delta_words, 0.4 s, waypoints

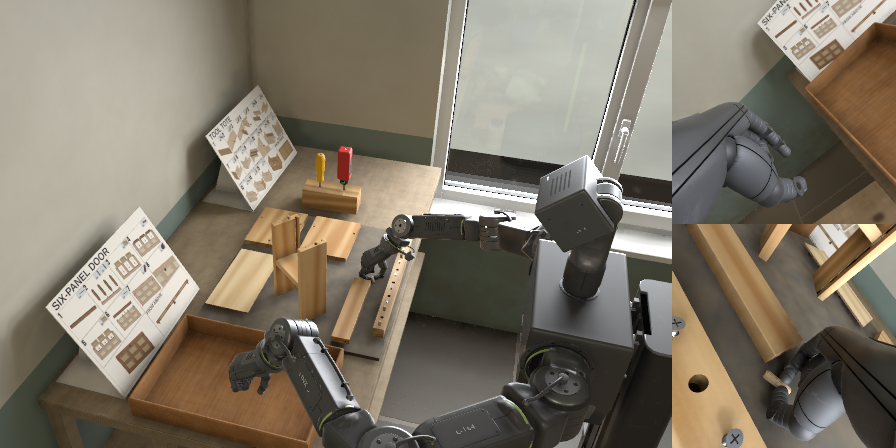R 126 1305 1529, 0 100 0, -99 0 -16, 0, tips 15 30 90, 16 46 91, 6 38 54, -8 35 48, -18 35 44. L -150 1031 882, 0 100 -1, 96 0 -29, 14, tips 13 -21 104, 13 -58 106, 5 -36 63, -9 -34 56, -18 -33 50. Base. Camera 2134, 1 58 81, 100 -2 0

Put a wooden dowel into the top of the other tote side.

R up 5t500503499i500498499m500500500r500500500l500500500 L right 0 close 1t500500500i500500500m500500500r500500499l500500500 B500500500
